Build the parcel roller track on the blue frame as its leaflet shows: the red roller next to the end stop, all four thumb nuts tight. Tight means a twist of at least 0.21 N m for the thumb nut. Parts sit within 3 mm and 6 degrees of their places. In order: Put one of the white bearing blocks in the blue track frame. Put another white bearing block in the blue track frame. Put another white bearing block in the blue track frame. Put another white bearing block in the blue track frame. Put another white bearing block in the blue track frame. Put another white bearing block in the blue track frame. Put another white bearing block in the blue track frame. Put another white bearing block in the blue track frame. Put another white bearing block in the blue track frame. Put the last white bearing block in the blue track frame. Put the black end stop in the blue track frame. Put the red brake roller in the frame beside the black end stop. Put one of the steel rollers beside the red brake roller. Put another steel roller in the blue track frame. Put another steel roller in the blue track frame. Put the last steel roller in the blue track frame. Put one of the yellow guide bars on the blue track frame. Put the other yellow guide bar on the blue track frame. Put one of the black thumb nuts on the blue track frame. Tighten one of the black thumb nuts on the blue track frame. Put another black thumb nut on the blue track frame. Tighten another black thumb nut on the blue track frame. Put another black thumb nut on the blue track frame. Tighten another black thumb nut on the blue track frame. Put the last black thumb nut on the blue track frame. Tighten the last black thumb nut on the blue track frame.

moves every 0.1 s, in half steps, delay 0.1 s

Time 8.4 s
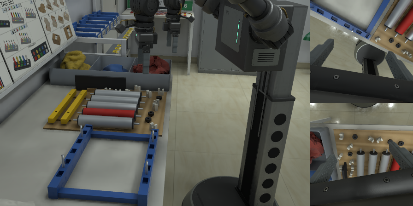C523 R522601657500600500518500402110e506517714 L492592548500600500482500598110e549510527

hold
B500500502
B500500506
B500500512
B500500519
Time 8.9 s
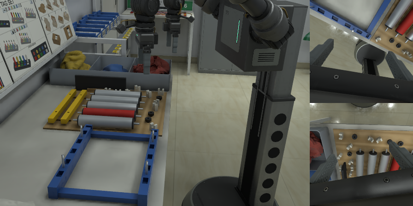C523 R522601655500600500519500402110e505517712 L493592547500600500481500598110e551510526

B500500526
L502500498 B500500533
B500500538
R502500498 L502500498 B500500543
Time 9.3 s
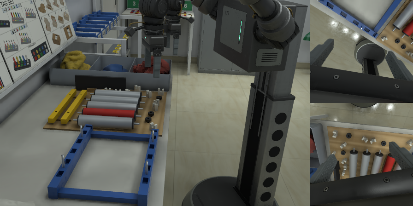C523 R521601646500600500528500404110e499517702 L502592536500600500472500596110e562510521

B500500549
B500500554
L502500498 B500500559
B500500564
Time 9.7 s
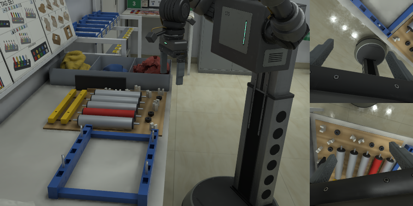C523 R522601634500600500540500408110e493517688 L517592521500600500460500592110e576510515

B500500568
L502498500 B500500573
B500500575
B500500579
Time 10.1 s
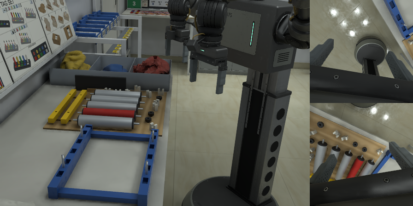C523 R526601614500600500558500418110e487517663 L544592503500600500442500582110e602510510

R502498498 L502500502 B500500581
L502500502 B500500584
B500500585
B500500587
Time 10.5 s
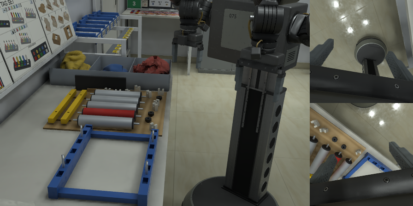C523 R535601593500600500576500435110e486517632 L580592490500600500424500566110e634510510

R500500502 B500500588
B500500590
B500500590
B500500589
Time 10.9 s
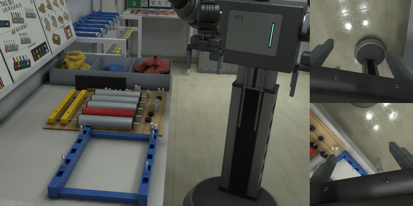C523 R551601574500600500590500456110e494517599 L621592486500600500410500544110e668510518

B500500588
B500500587
B500500584
B500500581
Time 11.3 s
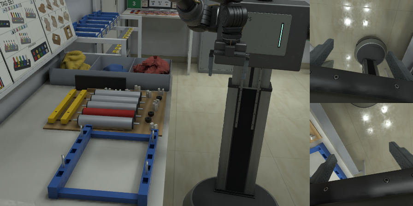C523 R571601559500600500598500480110e509517569 L661592491500600500402500520110e698510535

B500500581
B500500577
B500500572
B500500568
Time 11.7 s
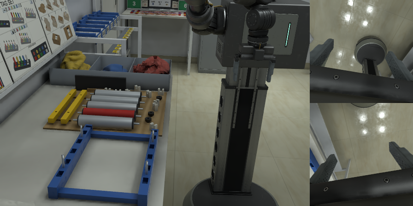C523 R592601551500600500600500503110e530517546 L694592505500600500400500497110e721510557

B500500564
B500500560
R498500500 L498500500 B500500555
B500500549
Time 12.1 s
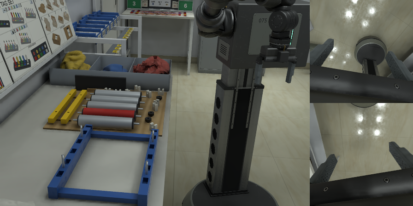C523 R609601548500600500598500521110e550517531 L718592522500600500402500479110e736510578

L498500498 B500500544
B500500538
B500500532
B500500526
